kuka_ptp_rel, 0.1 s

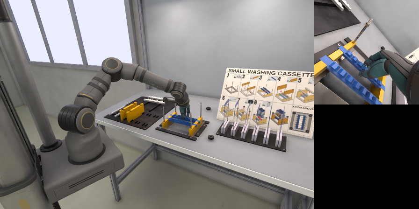R joints 147 -55 119 93 89 57 -82, 574 -25 35, -8 0 -100, 92 38 -8, 11, tips 13 28 106, 18 52 106, 4 52 105. Torso joints 515. Base. Camera -5 -675 502, 49 78 -40, 82 -56 -8

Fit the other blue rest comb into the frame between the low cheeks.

GRIP(0.0)
SET_thumb({thumb_x 1.0, thumb_y -2.0, thumb_z 1.0})
SET_index({index_x 1.0, index_y 0.0, index_z 0.0})
